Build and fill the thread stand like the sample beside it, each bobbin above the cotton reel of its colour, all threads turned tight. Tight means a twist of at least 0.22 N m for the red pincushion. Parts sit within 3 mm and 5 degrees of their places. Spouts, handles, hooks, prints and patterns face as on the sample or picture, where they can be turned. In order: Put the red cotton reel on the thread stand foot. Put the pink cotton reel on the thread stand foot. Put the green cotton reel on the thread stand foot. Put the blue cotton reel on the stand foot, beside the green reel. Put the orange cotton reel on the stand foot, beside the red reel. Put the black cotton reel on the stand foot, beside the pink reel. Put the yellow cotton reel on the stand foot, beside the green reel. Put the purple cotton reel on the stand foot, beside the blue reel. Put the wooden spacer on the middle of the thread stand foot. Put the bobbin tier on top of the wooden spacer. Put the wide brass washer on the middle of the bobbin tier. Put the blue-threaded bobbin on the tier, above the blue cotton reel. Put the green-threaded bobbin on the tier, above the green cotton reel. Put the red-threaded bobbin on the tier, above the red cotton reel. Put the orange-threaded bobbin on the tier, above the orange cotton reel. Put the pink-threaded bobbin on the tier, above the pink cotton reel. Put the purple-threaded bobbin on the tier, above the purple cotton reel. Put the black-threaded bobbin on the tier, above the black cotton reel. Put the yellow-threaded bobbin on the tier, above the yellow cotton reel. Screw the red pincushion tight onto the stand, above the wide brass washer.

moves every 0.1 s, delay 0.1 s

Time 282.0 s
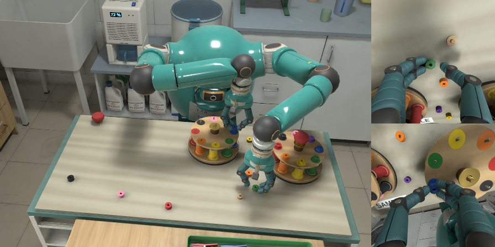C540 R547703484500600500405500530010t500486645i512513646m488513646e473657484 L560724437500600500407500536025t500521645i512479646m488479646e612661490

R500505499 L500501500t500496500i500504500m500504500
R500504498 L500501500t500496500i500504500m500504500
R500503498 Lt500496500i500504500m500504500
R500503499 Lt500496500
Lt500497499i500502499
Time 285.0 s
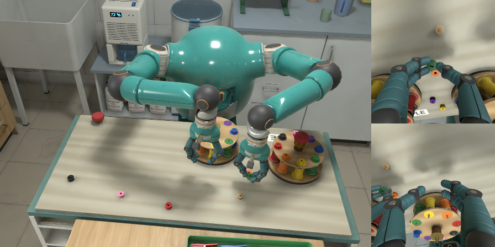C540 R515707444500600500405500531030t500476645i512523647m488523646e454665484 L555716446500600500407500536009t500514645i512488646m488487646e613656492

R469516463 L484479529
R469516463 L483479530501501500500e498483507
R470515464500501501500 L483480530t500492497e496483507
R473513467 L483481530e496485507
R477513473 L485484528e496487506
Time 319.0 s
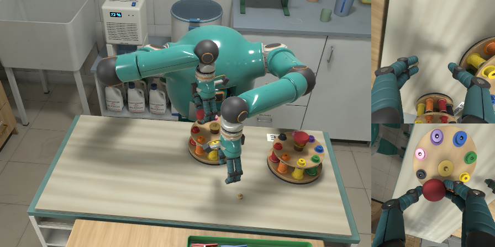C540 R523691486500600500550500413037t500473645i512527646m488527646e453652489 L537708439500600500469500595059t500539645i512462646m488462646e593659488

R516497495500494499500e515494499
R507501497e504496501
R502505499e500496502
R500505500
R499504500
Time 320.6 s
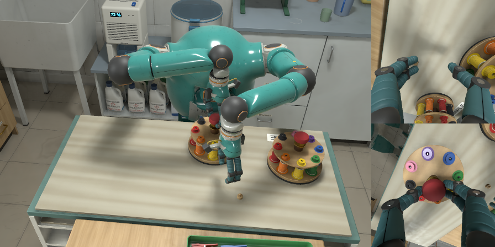C540 R529695484500600500556500417036t500473645i512527646m488527646e456652488 L537708439500600500469500595059t500539645i512462646m488462646e593659488

R501501500500517500500
R501501500500527500500e500492504
R501501500500537500500
R501501500500545500500
R501501500501551500500e501488506
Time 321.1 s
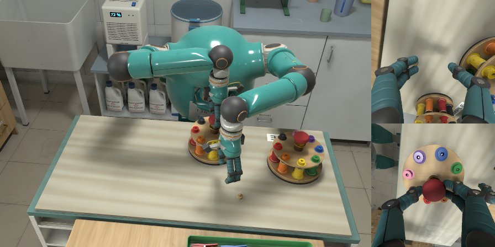C540 R529695484500600499512499401036t500473645i512527646m488527646e456648490 L537709439500600500469500595059t500539645i512462646m488462646e593659488

R501501500501554500500
R501501500500554500500e501486508
R501501500500554500500
R501501500500554500500
R501501499500553500500e501487508
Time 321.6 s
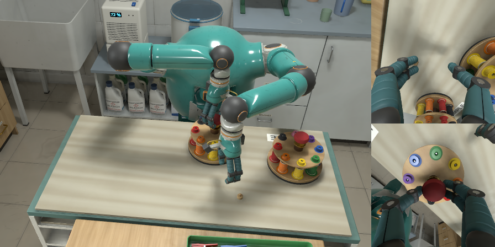C540 R530695484500600500422500437036t500473645i512527646m488527646e456641494 L537709439500600500469500595059t500539645i512462646m488462646e593659488

R501501499500553499500
R501501499499554499500
R501501499500554500500e501495503
R500501499500554500500
R500501499500554500500e499500500
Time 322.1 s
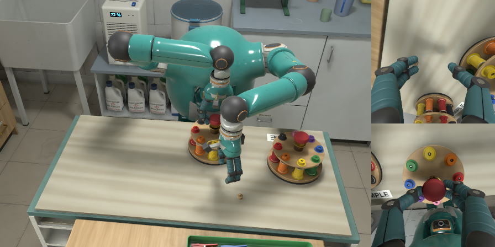C540 R530695484500600500406500533036t500473645i512527646m488527646e457636498 L537708439500600500469500595059t500539645i512462646m488462646e593659488

R500501500499554500500e499504498
R500501500499554499500
R500501500499554499500e499500500
R500501500500554500500
R500501500500553500500e500503498
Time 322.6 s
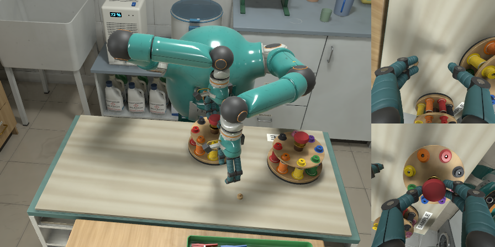C540 R530696484500600500479500598036t500473645i512527646m488527646e456636498 L537708439500600500469500595059t500539645i512462646m488462646e593659488

R500501500499553500500
R500501500499554500500e499501500
R500501500499554500500
R500501500499554500500
R500501501499554500500
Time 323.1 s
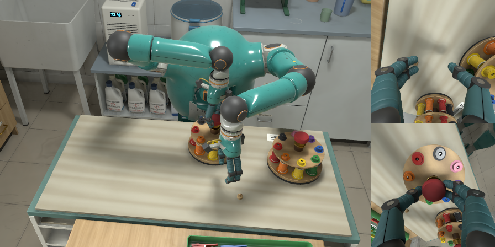C540 R529696484500600500571500570036t500473645i512527646m488527646e456634499 L537709439500600500469500595059t500539645i512462646m488462646e593659488

R500501501500554500500
R500501500500550500500
R500501500500531501500
R501501500500511501500
hold
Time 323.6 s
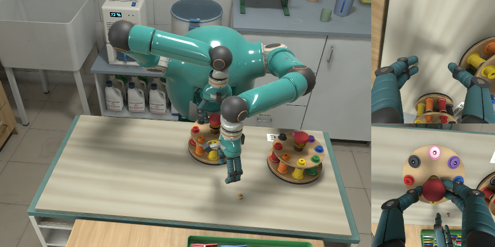C540 R529696484500600500600500499036t500473645i512527646m488527646e457630502 L537708439500600500469500595059t500539645i512462646m488462646e593659488

hold
R500500500500500500500
hold
hold
hold
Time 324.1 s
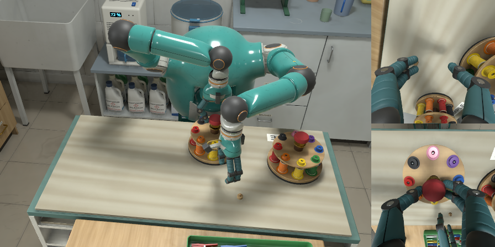C540 R529696484501600500600499498036t500473645i512527646m488527646e457630502 L537708439500600500469500595059t500539645i512462646m488462646e593659488

R501501500500499501500t500520493i500484495m500483495
R501501500500498501500t500509498i500493499m500493499
R500501500500498501500t500499500i500501500m500501500
R500501500500495501500t500499500i500502500m500502500
R500502500500478500500t500498500i500503500m500503500
R500501499500459500500t500497500i500504500m500504500
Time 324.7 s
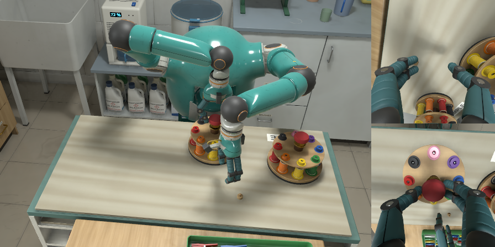C540 R529696484500600500600500507041t500470645i512529646m488528646e457631501 L537708439500600500469500595059t500539645i512462646m488462646e593659488

R500500499500450500500t500492500i500507500m500507500
R501499499500448500500t500493500m500507500
R501499499500447500500i500505500
R501500500500447500500e500511492
R501500500500447500500
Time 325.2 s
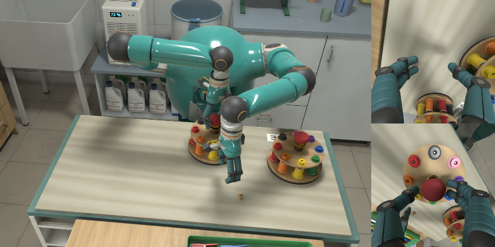C540 R530696484500600500552500585055t500463645i512535646m488536646e456639496 L537708439500600500469500595059t500539645i512462646m488462646e593659488

R501500500500447500500
R501500500501447500500
R500500500500447501500e501511493
R501500500500447500500
R501499501500447500500
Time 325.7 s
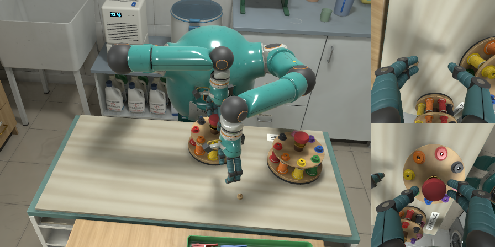C540 R530696484500600500456500590056t500463645i512536646m488536646e456646491 L537709439500600500469500595059t500539645i512462646m488462646e593659488

R500500500500447500500
R500500501500446500500e502511494
R500500501500447500500
R500500501500447500500
R500500501500447501500
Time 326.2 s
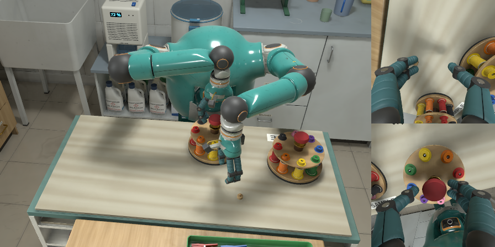C540 R530695484501600500401501511056t500463645i512536646m488536646e457653488 L537708439500600500469500595059t500539645i512462646m488462646e593659488

R500500500500447501500e503510495
R500500500501446500500e501502499
R500500501501446500500e500500500
R500499501500447500500e499498501
R500499500500447500500e499498501
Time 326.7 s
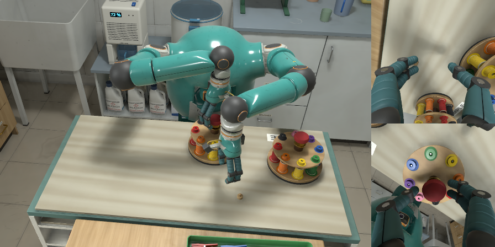C540 R530695484500600500438500422056t500463645i512536646m488536646e458655487 L537708439500600500469500595059t500539645i512462646m488462646e593659488

R499499500500447500500e499501500
R499500500500447500500e498501500
R499500500500447500500e500502499
R499500500500447500500t500504500i500496500m500496500e499498501
R499501500501447500500t500512500i500488500m500488500e500500500
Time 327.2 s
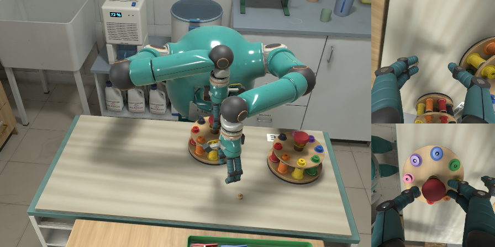C540 R530695484500600500532500405056t500463645i512536646m488536646e457655487 L537708439500600500469500595059t500539645i512462646m488462646e593659488

R500499500500450500500
R500499499500468500500t500504500i500497500m500497500
Rt500506498i500497499m500496499
Rt500516495i500490497m500489497
Rt500524491i500483495m500482495
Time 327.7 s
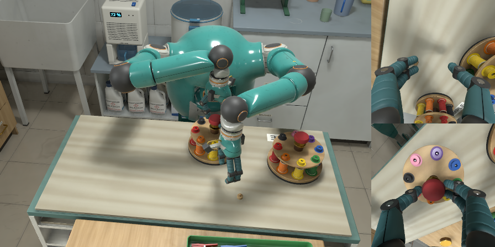C540 R529695484500600500579500438040t500471645i512528646m488528646e457657486 L537709439500600500469500595059t500539645i512462646m488462646e593659488

R500500500500504500500
R501500500500522500500t500525491i500482495m500481494
R501499500500542500500m500481495e498489505
R501499500500551500500
R501499500500553500500e498485507
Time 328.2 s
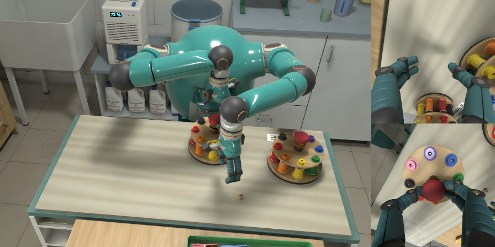C540 R529695484500600500546500411037t500472645i512526646m488527646e457654487 L537709439500600500469500595059t500539645i512462646m488462646e593659488

R501499500500553500500
R501499500500553500500
R501499500500553500500e499487507
R501499500500553500500
R501500500500553500500
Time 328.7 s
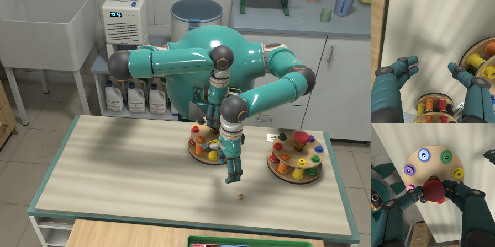C540 R530695484500600500450500413037t500473644i512527646m488528646e456646491 L537709439500600500469500595059t500539645i512462646m488462646e593659488

R500500500500553500500e500486508
R500499500500553500500 L500500500
R501500500500553500500
R500500500499553500500e501486509
R500499501499553500500
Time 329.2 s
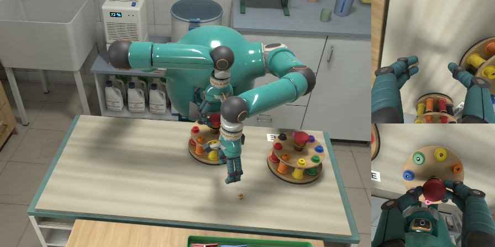C540 R530695484500600500400500495037t500473644i512527646m488528646e456639495 L537709439500600500469500595059t500539645i512462646m488462646e593659488

R501499501500553500500
R501500500500553499500e500496503
R500499500499553499500
R501499501499553500500e500499501
R501500501500553500500e500503498
